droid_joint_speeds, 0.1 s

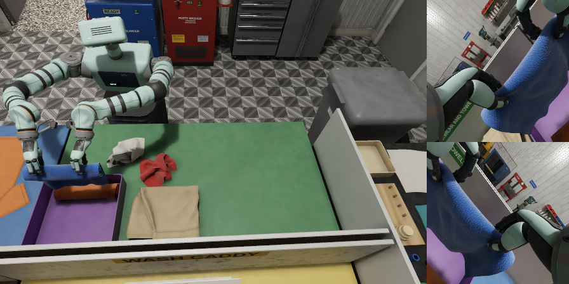R joints 107 51 -61 72 87 -77 55, 724 -133 1103, 28 2 -96, 93 23 27, 18, tips 13 24 105, 18 54 105, 3 55 105. L joints 122 36 -81 63 89 -79 78, 713 15 1102, 27 2 -96, -96 9 -27, 17, tips 13 -25 105, 18 -54 105, 4 -54 106. Torso joints 159. Base. Camera 1176 459 1953, -58 3 -81, -1 100 5

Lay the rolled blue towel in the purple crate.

[0.34, 0.14, 0.01, 0.08, 0.23, -0.26, 0.08, 0.81, 0.000, 0.000, 0.000, 0.000, 0.000, 0.000, 0.000, 0.000, 0.000, 0.35, 0.10, -0.02, 0.03, 0.23, -0.18, 0.00, 0.83, 0.000, 0.000, 0.000, 0.000, 0.000, 0.000, 0.000, 0.000, 0.000, -0.087, 0.000, 0.000, 0.00]
